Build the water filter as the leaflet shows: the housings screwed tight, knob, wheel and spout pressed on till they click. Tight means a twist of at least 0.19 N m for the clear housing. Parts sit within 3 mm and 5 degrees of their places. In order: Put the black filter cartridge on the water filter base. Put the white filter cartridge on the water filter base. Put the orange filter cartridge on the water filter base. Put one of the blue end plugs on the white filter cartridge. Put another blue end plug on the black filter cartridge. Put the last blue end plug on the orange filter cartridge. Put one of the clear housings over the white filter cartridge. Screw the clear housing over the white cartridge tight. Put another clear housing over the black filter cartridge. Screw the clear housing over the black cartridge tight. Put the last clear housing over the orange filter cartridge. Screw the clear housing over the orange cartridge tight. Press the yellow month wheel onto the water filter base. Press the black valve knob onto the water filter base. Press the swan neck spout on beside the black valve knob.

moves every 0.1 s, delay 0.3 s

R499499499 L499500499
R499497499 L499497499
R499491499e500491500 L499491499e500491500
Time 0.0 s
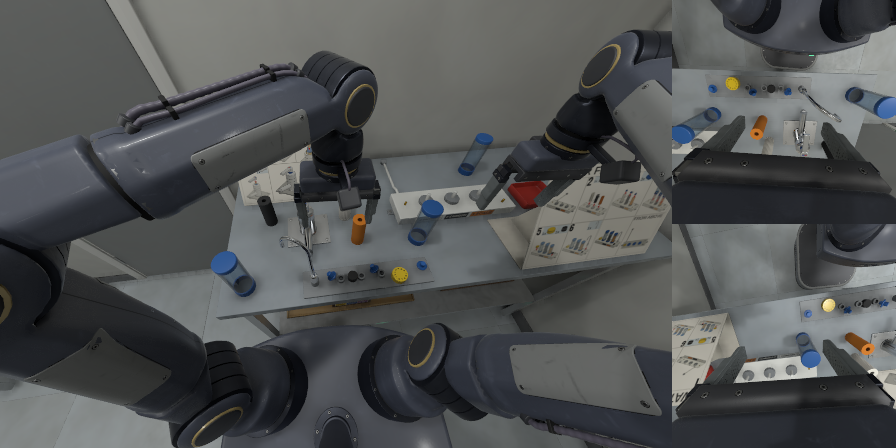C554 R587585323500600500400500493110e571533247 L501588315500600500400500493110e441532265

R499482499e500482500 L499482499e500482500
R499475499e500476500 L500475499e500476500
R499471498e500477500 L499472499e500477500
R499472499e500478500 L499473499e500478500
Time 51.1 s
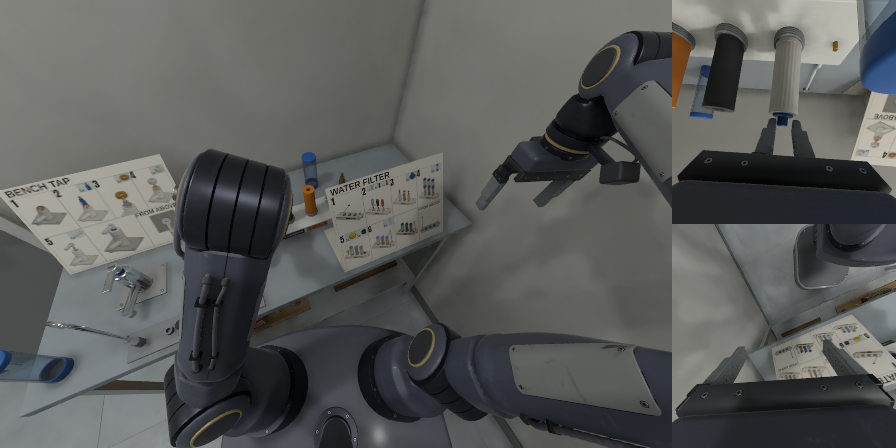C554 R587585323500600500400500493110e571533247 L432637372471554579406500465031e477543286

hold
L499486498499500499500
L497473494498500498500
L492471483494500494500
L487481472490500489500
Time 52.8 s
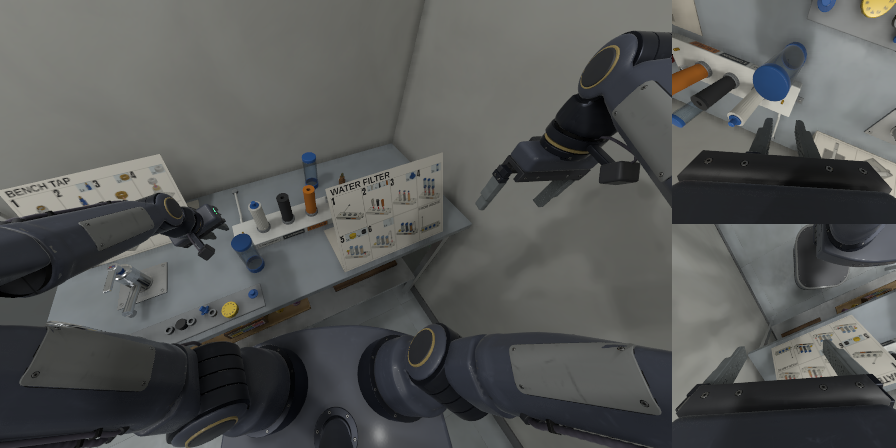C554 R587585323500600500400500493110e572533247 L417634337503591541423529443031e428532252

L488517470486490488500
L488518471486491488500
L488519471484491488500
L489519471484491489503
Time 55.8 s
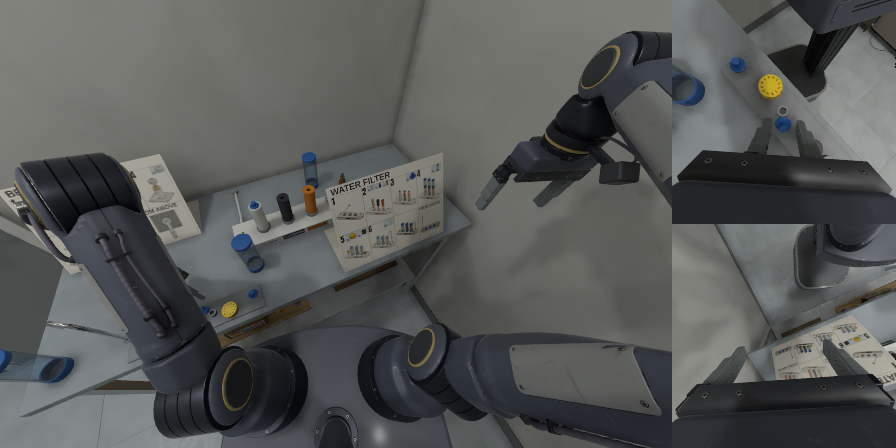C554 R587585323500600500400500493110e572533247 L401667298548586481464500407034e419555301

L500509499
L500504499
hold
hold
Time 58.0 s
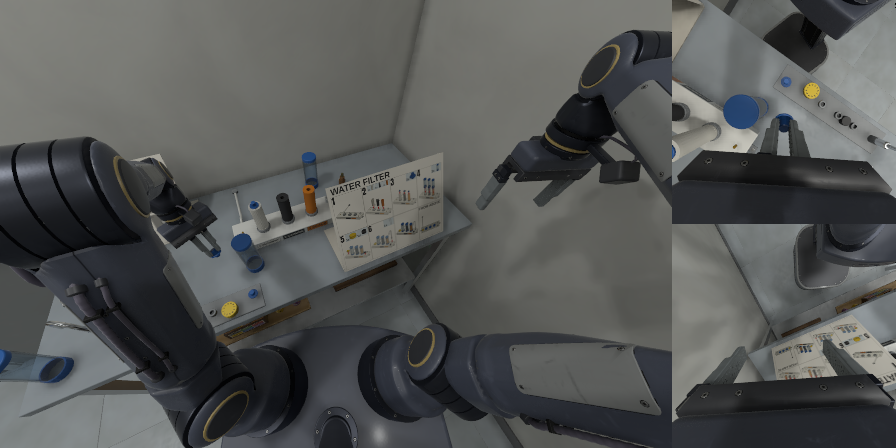C554 R587585323500600500400500493110e572533247 L421633329518597484437499423013e448536281

L531486547509512508500
L532490549509512507500
L533492550510513507500e525512517
L532493550510513506500e524514518
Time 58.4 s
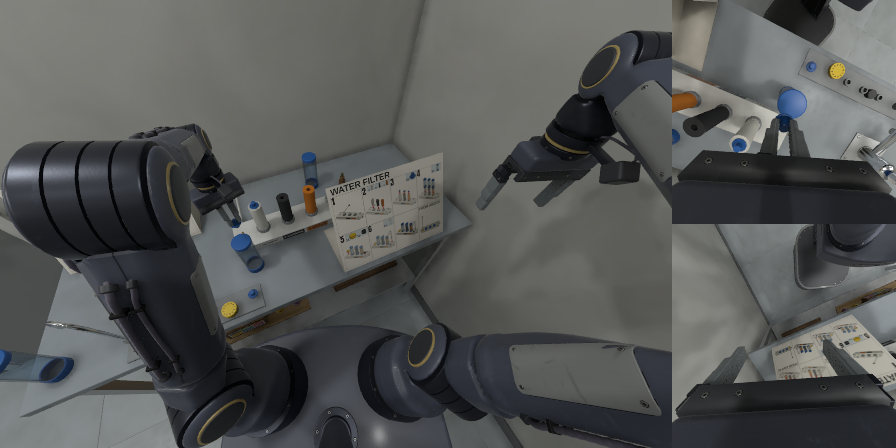C554 R587585323500600500400500493110e571533247 L433625348504600493424499435013e457538284

L532496548510512506500
L529507543510510505500
L523518535508508504500
L513523520505505502500
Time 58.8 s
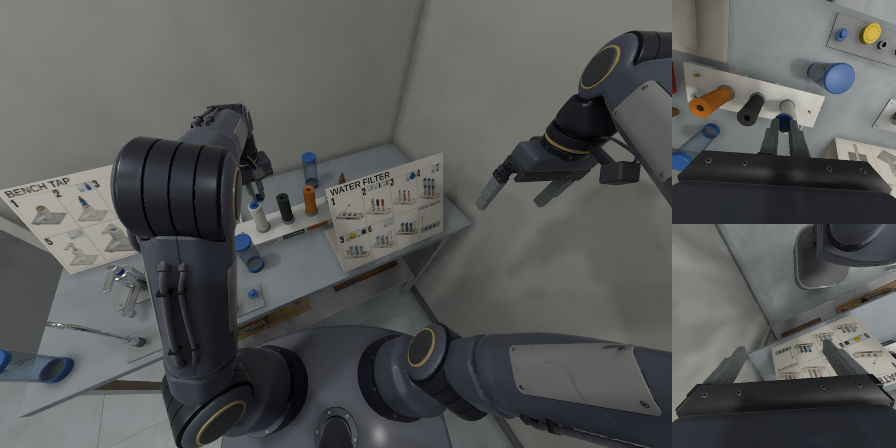C554 R587585323500600500400500493110e571533247 L448622371493599508413498451013e467543292

L504522507
L498515499
L498508498
L499503498
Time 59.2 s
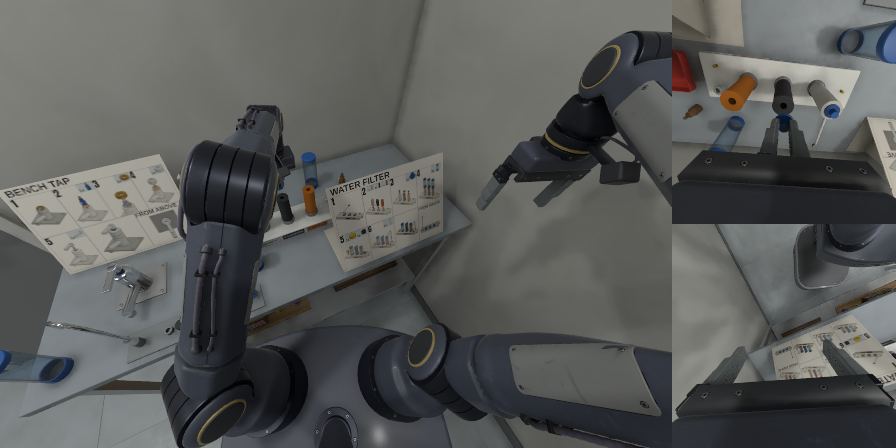C554 R587585323500600500400500493110e571533246 L455629381490598516409498458013e471549297

hold
hold
hold
hold
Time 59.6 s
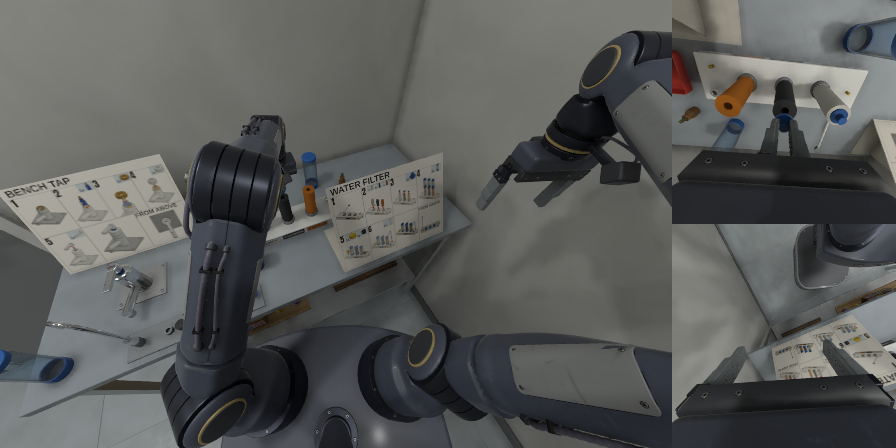C554 R587585323500600500400500493110e571533246 L455632381490598516409498458013e471549298

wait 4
L498500499
hold
hold
hold
L499503498
L499507498
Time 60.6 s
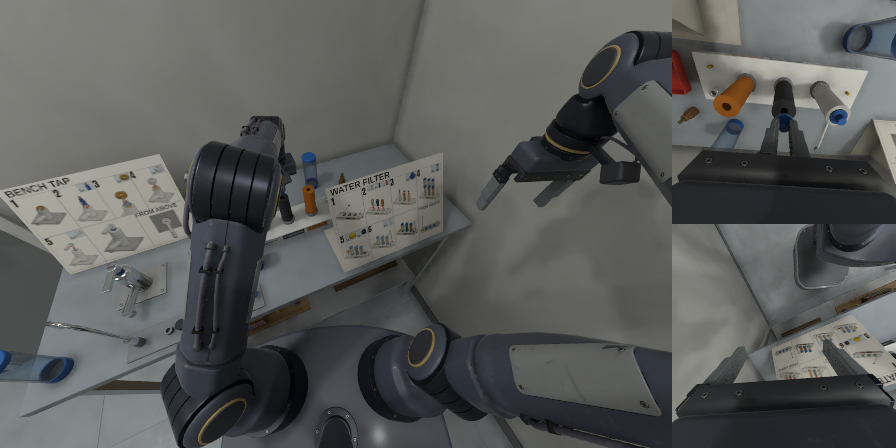C554 R587585323500600500400500493110e571533246 L455633381490598516409498458013e471549298

L499509498
L499507499501501500500
L499505499501508500500
L500504499500515500500
L499504498500519500500
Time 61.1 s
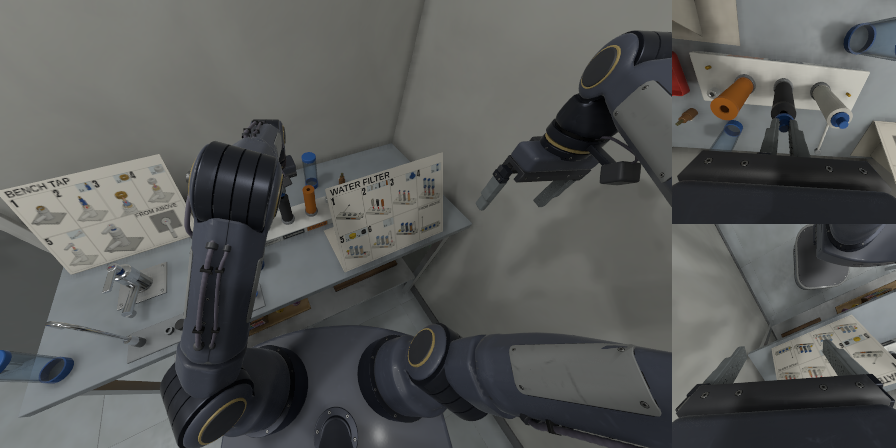C554 R587585323500600500400500493110e571533246 L455635381490598517409498458013e471550298

L499503499500520500500
L499502499500520499500
L499503499500518499500e490499502
L499502499500512500500
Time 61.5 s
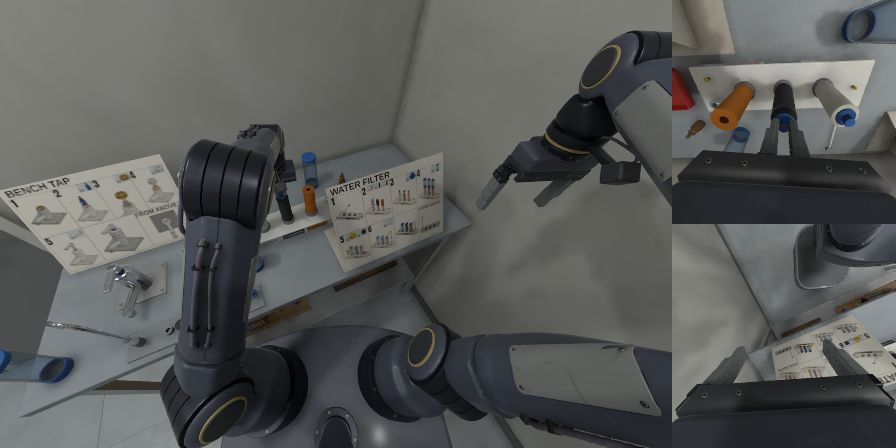C554 R587585323500600500400500493110e571533247 L455637381495598519402498482013e466548298

hold
hold
L499505499
L499509499
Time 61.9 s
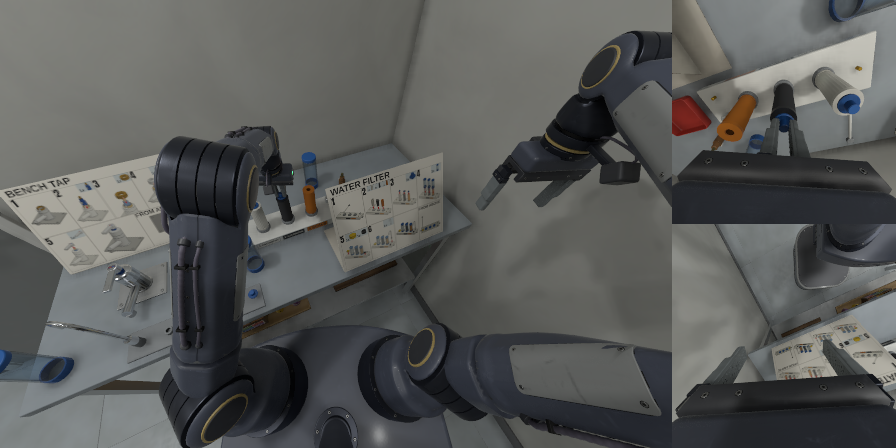C554 R587585323500600500400500493110e571533247 L455638381498598520400499499013e464547299

L499512499
L499514499
L499515499
L499518500498499500500
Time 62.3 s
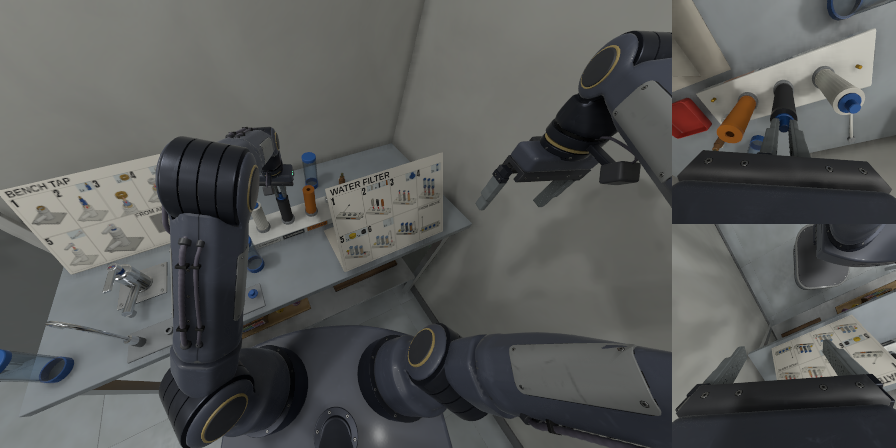C554 R587585323500600500400500493110e571533247 L455639381498598520400499499013e464548299

hold
L499516499
L498512499
L498506498
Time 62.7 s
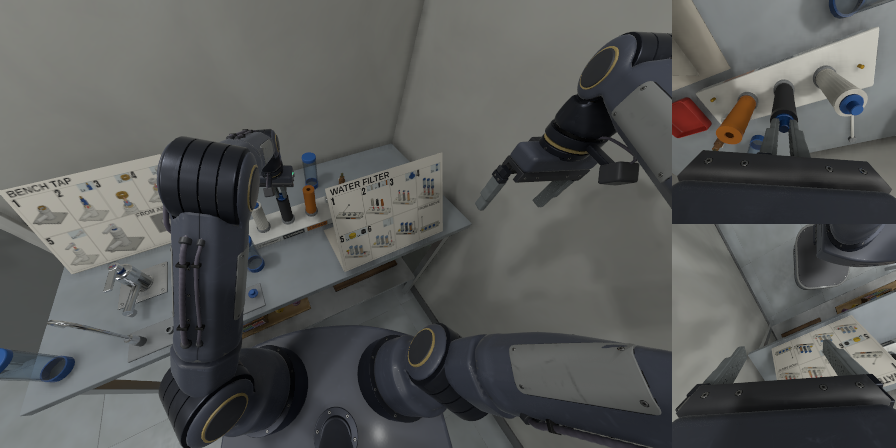C554 R587586324500600500400500493110e571533248 L455639382499598520400499499014e463548301

L499502498
L499499498499500501500
hold
L498498497
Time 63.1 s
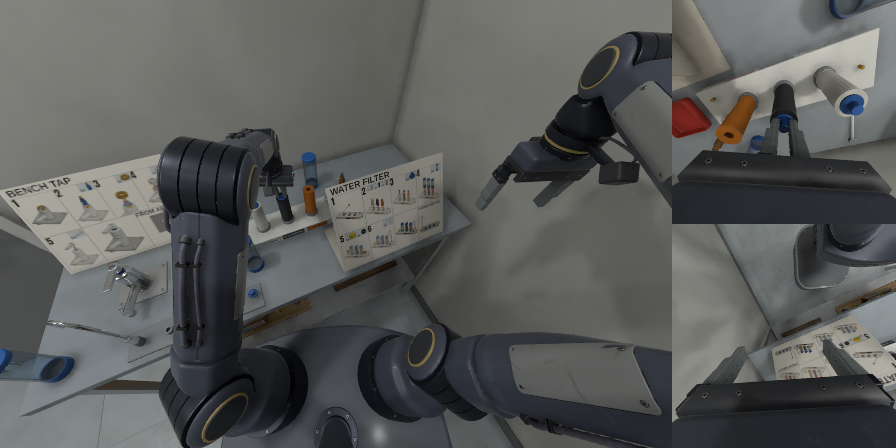C554 R587585323500600500400500493110e571533247 L455639382499598520400499499013e463548300

hold
hold
L499499499
L499499499500500500518
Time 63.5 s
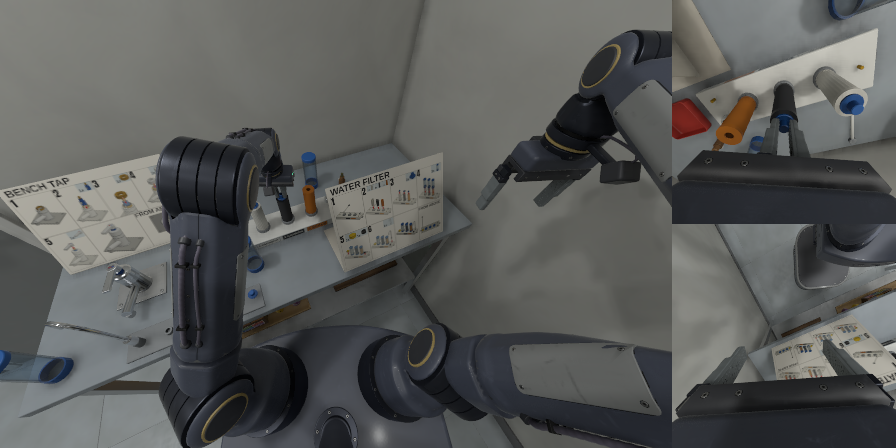C554 R587585323500600500400500493110e571533246 L455639381499598519400499499013e463548299

hold
hold
hold
hold
hold
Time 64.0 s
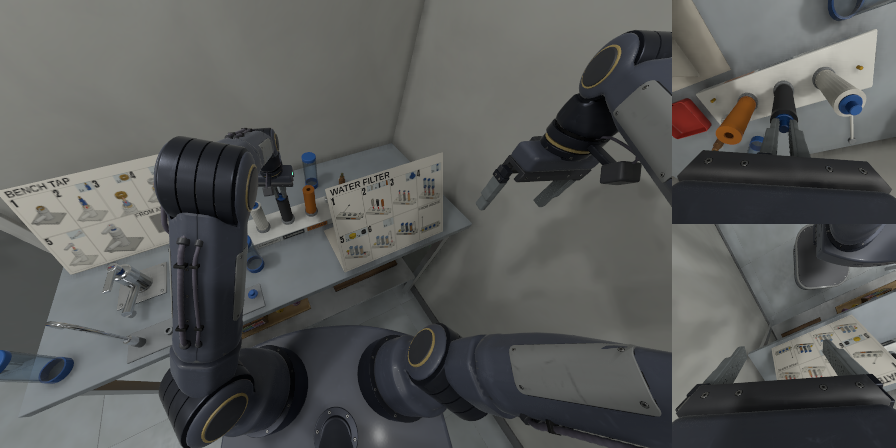C554 R587585323500600500400500493110e571533246 L455639381499598519400499499018e463548299

hold
hold
hold
hold
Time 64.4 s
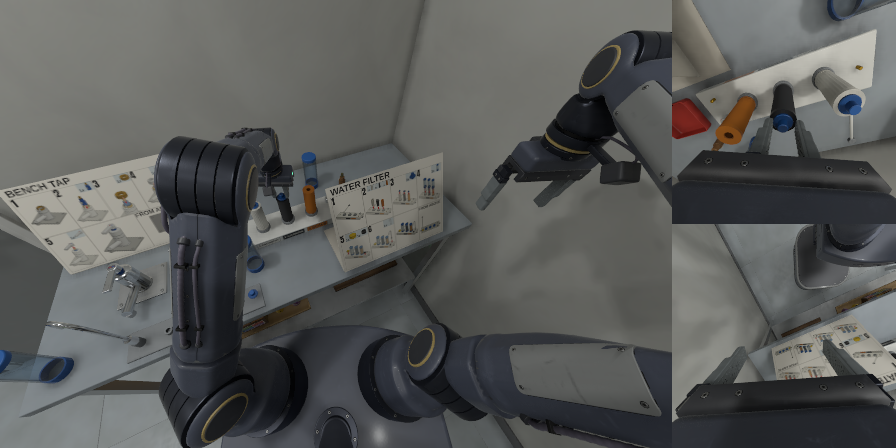C554 R587585323500600500400500493110e571533246 L455639381499598519400499499031e464548299

hold
L499488493
L499480485499501500500
L499487468498502500500
L498504453497503500500
